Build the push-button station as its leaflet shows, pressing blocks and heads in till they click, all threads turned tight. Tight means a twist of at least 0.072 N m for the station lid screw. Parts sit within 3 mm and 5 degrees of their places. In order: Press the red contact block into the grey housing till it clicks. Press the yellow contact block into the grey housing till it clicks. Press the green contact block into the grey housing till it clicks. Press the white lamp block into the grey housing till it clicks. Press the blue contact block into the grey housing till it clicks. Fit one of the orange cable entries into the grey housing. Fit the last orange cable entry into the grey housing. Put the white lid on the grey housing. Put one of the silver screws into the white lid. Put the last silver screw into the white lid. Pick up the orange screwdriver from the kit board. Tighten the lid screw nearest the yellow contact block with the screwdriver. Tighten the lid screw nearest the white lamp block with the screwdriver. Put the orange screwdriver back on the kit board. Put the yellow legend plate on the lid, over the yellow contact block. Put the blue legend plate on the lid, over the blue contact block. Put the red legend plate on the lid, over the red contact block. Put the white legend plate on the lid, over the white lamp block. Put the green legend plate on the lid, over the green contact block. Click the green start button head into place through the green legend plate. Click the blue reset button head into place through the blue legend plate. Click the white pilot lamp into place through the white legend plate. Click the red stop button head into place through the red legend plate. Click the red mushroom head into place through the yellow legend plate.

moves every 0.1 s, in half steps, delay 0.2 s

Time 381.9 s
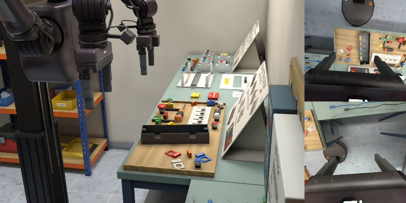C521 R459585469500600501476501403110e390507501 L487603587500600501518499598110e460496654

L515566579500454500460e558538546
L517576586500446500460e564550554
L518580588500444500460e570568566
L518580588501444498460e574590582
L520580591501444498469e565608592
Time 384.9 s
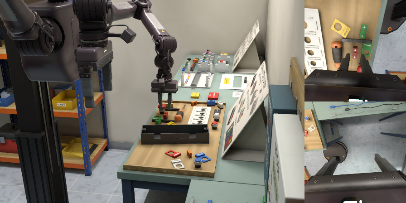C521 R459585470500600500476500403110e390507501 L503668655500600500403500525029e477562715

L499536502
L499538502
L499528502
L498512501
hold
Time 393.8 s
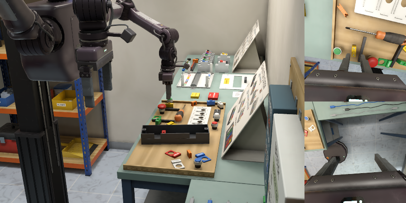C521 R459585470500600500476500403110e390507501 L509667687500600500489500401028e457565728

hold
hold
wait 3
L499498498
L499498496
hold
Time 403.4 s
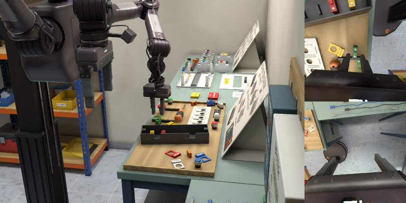C521 R459585469500600500476500403110e390507501 L494668640500600500406500534028e487562704

L499500502
L499500504
hold
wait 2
L499516498500502500500
L499534496
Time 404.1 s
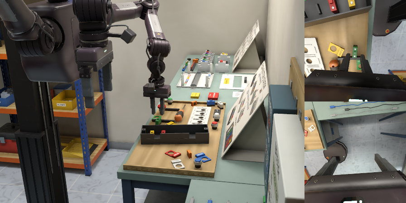C521 R459585469500600500476500403110e390507501 L494668640500600500406500534028e486562704

L499540498
L499534502
L497520503
hold
L498500501
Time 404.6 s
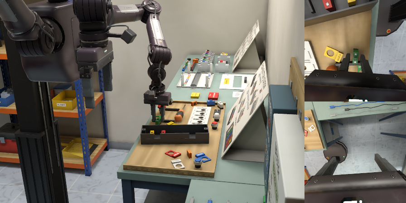C521 R460585469500600500476500403110e390507501 L494677640500600500406500535028e488566702

L499498502498500499471
hold
hold
L498500501
hold
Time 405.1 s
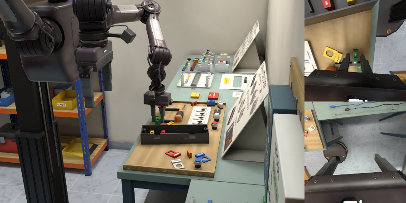C521 R459585469500600500476500403110e390507501 L494677640500600500406500535027e488566702

hold
hold
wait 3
L500482500
L501466498
L511456484501496498500
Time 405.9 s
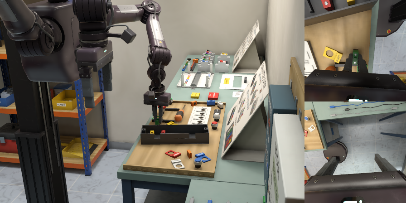C521 R459585469500600500476500403110e390507501 L494676640500600500406500535013e488566702

L525452465500492500500
L544454442502486501500
L560458422502482501500
L568466407500478500500e542482410
L569474405498478499500e536488404
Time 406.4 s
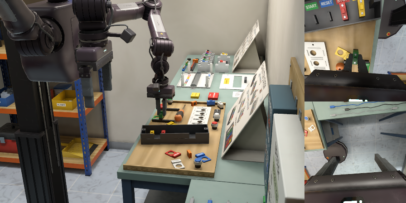C521 R459585470500600500476500403110e390507501 L502664630500600500404500528013e494561692

L565480412499480498500e527500412
L554486428501482498500e519506418
L538496448500486500500
L524508467498492499500
L512520487
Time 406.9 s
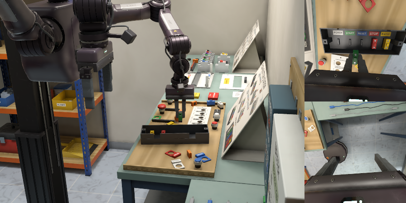C521 R459585469500600500476500403110e390507501 L519659606500600501400500509013e500560670

L505526497
L499518502
hold
hold
hold
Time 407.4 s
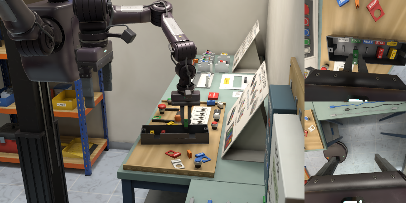C521 R459585469500600500476500403110e390507501 L522664603500600500400500507013e501563667

hold
hold
L499498504
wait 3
L498516501500498500500
L498534501
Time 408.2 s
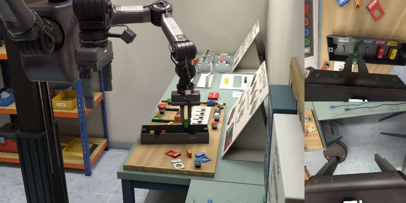C521 R459585469500600500476500403110e390507501 L522664603500600500400500507013e501563667

L499542504500498500500
L499542504
L498538501
L498532501
L498528501
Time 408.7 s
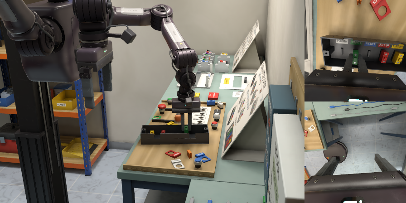C521 R460585469500600500476500403110e390507501 L522674603500600500400500505013e501569664

L499528504
L499530504
L499528504
L497516503
L496506505
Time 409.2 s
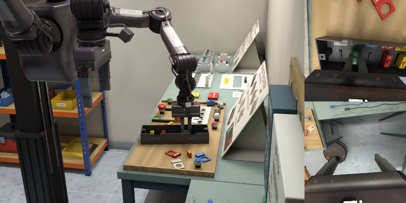C521 R458585470500600500476500403110e390507501 L522676603500600500400500505013e501570663

L497498503
L497492503
hold
L497492503
hold
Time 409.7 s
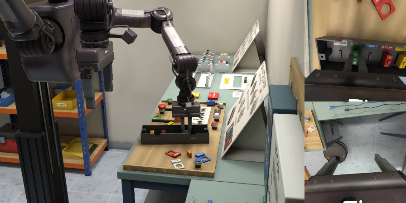C521 R460585469500600500476500403110e390507501 L522675603500600500400500505013e501570664

hold
hold
L498502501
L498506501499500502510
L497504503500500500506
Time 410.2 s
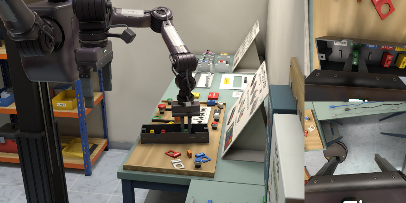C521 R459585469500600500476500403110e390507501 L522675603501600500400501505013e501570664

L499502504500500500500
hold
hold
hold
L498496501
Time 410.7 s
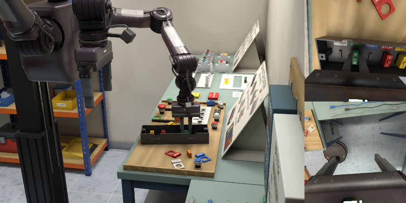C521 R459585469500600500476500403110e390507501 L522676603500600500400500505019e501570664

L498482501
L497466503
L500450506
L505446512500500500509
L517460534500498500500
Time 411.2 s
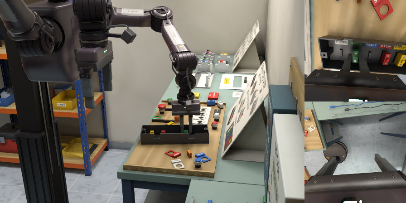C521 R459585469500600500476500403110e390507501 L522671603500600500400500505019e501566666

L530480556500494500500
L544494579499490502500
L555500597500488500500
L561502607500488500500
L561502607500488500500e488492540
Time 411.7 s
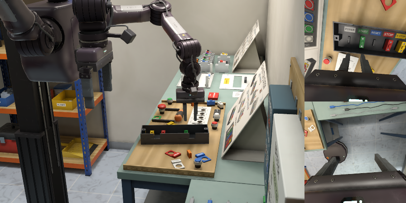C521 R459585469500600500476500403110e390507501 L530664617500600500400500500028e499563678

L561500607500488500500
L563498608500488500500
L561500607500488500500
L560502609501488498500
L562502609501488498500
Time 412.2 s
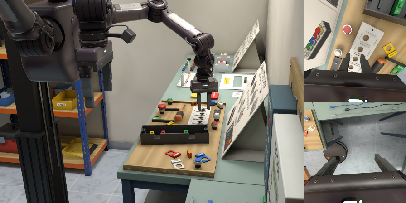C521 R459585469500600500476500403110e390507501 L550664649499600500401499487028e496562688

L561500605500488500500
L554500595500490500500
L547500582501492498500
L536500562501492498500
L521504542
